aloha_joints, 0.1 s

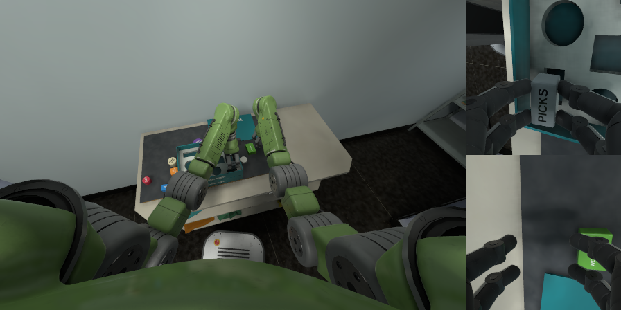R joints -12 20 40 41 126 124 36, 618 -133 112, 7 -18 -98, -36 91 -19, 53, tips 18 -34 147, 18 35 147, -18 35 147, -18 -34 146. L joints -17 0 67 34 122 160 -31, 457 33 129, -32 -10 -94, 89 29 -34, 22, tips 18 20 146, 18 -18 146, -18 -18 146, -18 20 146. Torso joints 757. Base. Camera 103 5 789, 52 4 -85, 7 -100 0
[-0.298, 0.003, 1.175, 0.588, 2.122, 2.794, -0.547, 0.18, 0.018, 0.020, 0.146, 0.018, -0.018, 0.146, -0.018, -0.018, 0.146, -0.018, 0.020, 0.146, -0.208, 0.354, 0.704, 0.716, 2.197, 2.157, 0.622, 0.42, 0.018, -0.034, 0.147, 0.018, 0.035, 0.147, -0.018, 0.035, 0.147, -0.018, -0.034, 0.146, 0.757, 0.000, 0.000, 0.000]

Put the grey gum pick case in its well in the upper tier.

[-0.296, 0.005, 1.164, 0.594, 2.128, 2.789, -0.545, 0.06, 0.018, 0.011, 0.142, 0.018, -0.006, 0.142, -0.018, -0.006, 0.142, -0.018, 0.006, 0.141, -0.209, 0.353, 0.705, 0.717, 2.197, 2.158, 0.622, 0.42, 0.018, -0.035, 0.147, 0.018, 0.034, 0.147, -0.018, 0.035, 0.147, -0.018, -0.035, 0.146, 0.757, 0.000, 0.000, 0.000]
